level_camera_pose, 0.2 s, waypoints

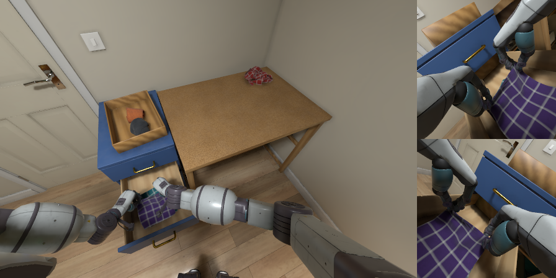R -257 884 322, -12 98 13, -68 -18 71, 0, tips 22 52 151, 29 70 154, 6 66 152. L -393 884 259, 0 98 18, 2 18 -98, 0, tips 22 -53 151, 31 -68 154, 6 -65 152. Base. Head 3 52. Camera 1492, 0 78 62, 100 0 0
R436721330488598513432482571000t500500500i500500500m500500500 L402721315500598518502518402000t500500500i500500500m500500500 B500500500 E500500

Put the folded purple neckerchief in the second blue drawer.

R434725334487598514432481571000t502519492i500484494m501497499 L400725318500598520502520402000t503481492i498517493m500502498 E499499
